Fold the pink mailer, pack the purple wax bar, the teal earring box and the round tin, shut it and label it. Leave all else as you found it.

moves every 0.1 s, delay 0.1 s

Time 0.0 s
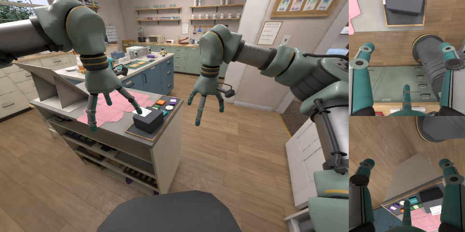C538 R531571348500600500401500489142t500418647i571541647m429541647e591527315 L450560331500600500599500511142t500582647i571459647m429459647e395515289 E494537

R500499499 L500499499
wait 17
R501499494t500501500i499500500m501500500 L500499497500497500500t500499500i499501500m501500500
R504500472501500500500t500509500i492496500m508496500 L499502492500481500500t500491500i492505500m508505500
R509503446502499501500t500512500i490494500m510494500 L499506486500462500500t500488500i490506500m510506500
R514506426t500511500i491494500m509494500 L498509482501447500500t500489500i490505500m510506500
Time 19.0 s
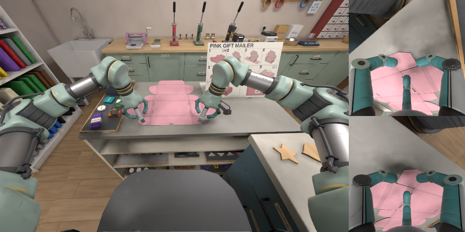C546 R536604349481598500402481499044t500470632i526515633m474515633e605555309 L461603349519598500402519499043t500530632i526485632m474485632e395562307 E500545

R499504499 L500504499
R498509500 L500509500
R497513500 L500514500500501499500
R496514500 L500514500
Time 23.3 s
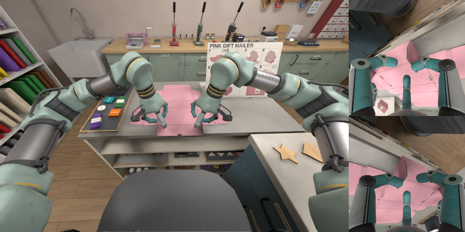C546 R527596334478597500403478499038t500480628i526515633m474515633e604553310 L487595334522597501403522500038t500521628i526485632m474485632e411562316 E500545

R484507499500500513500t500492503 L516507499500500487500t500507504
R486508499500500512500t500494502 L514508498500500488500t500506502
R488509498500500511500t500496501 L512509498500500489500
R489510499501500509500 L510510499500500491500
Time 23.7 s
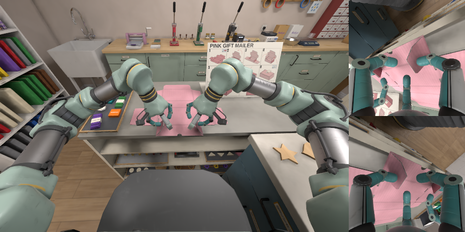C546 R521598334465594500406465499045t500469634i526515633m474515633e605560309 L493598333535594500406535500045t500532635i526485632m474485632e411570315 E500545

R491511499 L508511499t500500499
R492512499 L507512499
R493511499500500501500 L506511499t500499499
R497506499500500497500t500501500 L503506499500500503500t500499500
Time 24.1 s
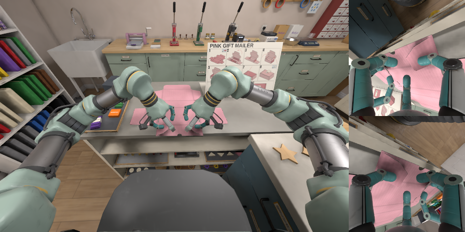C546 R518601334458591500409458499046t500467634i526515633m474515633e605566308 L496601333542591500409542499046t500533634i526485632m474485632e411577313 E500545

R502495499500500490500 L498495499500500510500t500498500
R511487499500500484500t500501500 L489487499500500516500
R520484499500500481500t500501500 L479484499500500519500
R528489499500500481500 L471489499500500519500t500499500
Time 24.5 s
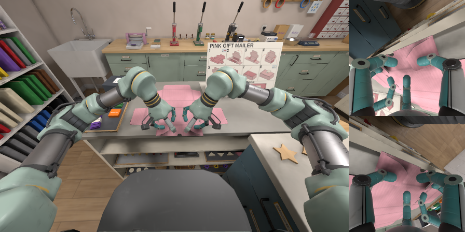C546 R518602334465594500406465499045t500468634i526515633m474515633e603563310 L496602333535594500406535500044t500531634i526485632m474485632e413573315 E500545

R533498499500500481500 L467497499500500519500
R529503499500500484500t500501499 L471503499500500515500
R519503500 L481503499500500510500t500500499
hold
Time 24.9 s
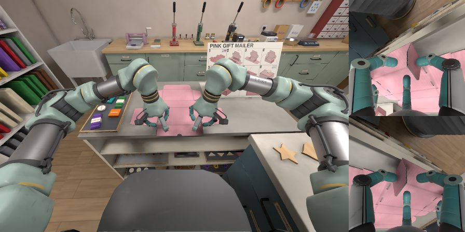C546 R528601334485599500401485499045t500469634i526515633m474515633e602553311 L486600333515599500401515500044t500530634i526485632m474485632e412562317 E500545

Rt500500499
L499499499
hold
hold
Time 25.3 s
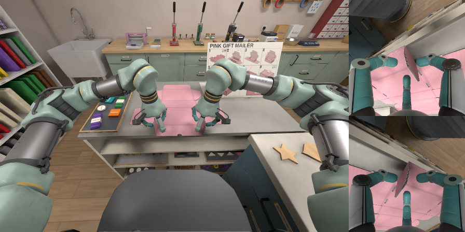C546 R531601334489599500401489499045t500470633i526515633m474515633e603552311 L484601333511599500401511500044t500530633i526485632m474485632e412560317 E500545

R505485499501494498500 L494485499501506501500
R510472499502489497500 L489472500501512503500
R513466500502484496500 L486465501502516504500
R512470500502481496500t500502500i496498500m504498500 L488470502502520505500t500494500i497502501m503502501
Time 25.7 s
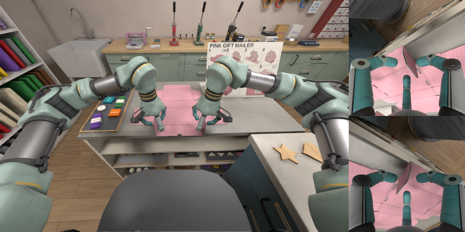C546 R532598334491600500401491494045t500470633i526515633m474515633e603549310 L482598333510600500401510505044t500530633i526485632m474485632e411557316 E500545

R509481503503472495500t500503500 L491481503503528505500i496502501m504502501
R506490504505463494500t500504500i496497500m504497500 L494490505505538505500i496502500m504503500
R503496505506455494500t500503499i498499499m502499499 L497496506506545506500t500499499i497502498m503502498
R501498506507452494500t500507497i493496496m507496496 L498498506507548506500t500496498i493504496m507504496
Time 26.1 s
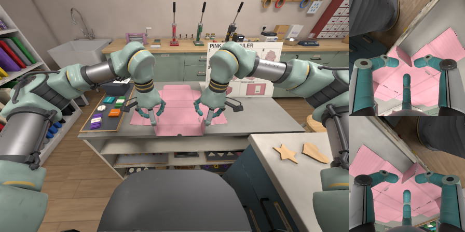C546 R536591335496600502406496466038t500472633i523513633m477513633e603540309 L479591335504600501406504533035t500525633i523487633m477487633e410547316 E500545

R500499505507451495500t500500499i498499499m502499499 L499499504507549506500t500501499i498501499m502501499e501487499
R500501504507453495500t500503499i494496498m506496498 L499501503507547505500t500498499i495503498m505503498
R500508502505466496500t500500502i500500502m500500502 L500508502505534504500t500498501i498501502m502501502
R500515500503481498500t500509502i498499502m502499502 L500515500503519502500
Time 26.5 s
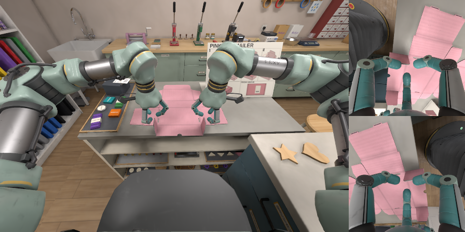C546 R536590337499600508437506423029t500475631i519511631m481511631e602536309 L478590337500600508436494577028t500524631i518489631m482489631e411542316 E500545

R499520499t500503501i498499502m502499502 L501521499t500496501i498501502m502501502
R499521499t500504500i497498501m503498501 L501522499t500496501i497502501m503502501
R498516499t500504500i496498500m504498500 L502516499t500496500i496502500m504502500
R497508499t500504500i496498500m504498500 L503508499t500496500i496502500m504503500
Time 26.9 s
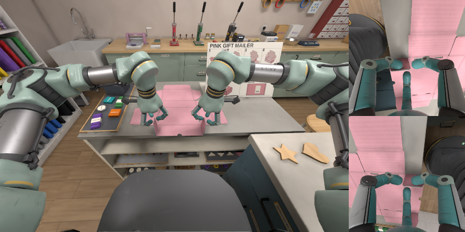C546 R536596337499599510450508414022t500481632i516509633m484509633e603538309 L479596337500599510450491586021t500519632i516491633m484491633e410544316 E500545

R495502498t500504500i496497500m504497500 L504502499t500496500i496503500m504503500
R495499498t500504500i496497500m504497500 L504499499t500496500i496502500m504503500
R496499499t500504500i496497500m504497500 Lt500496500i496503500m504502500
R498499500499500500500t500504500i495498500m505498500 L502499499499500500500t500496500i495502500m505502500
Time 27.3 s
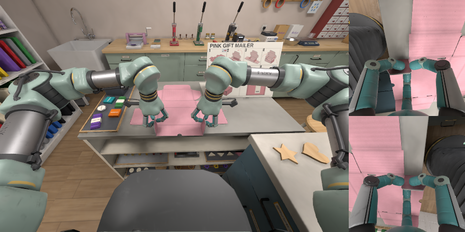C546 R535599337499599510450509414011t500486632i512506633m488506633e602540310 L480599337500599510450491586011t500514633i511494633m489494633e411546316 E500545

R499500501493500500500t500504500i495498500m505498500 L501500500492500500500t500496500i499500500m505502500
R500501502485500499500t500499500i495498500m500500499 L500501502485500500500t500500499i498501499m502501499
R500502504479500499500i494497499m499500499 L500502504479500500500t500495496i491505493m509505493
R500502506476500500500t500505496i492496493m509494493 L500502506476500500500t500490492i484509486m515509486
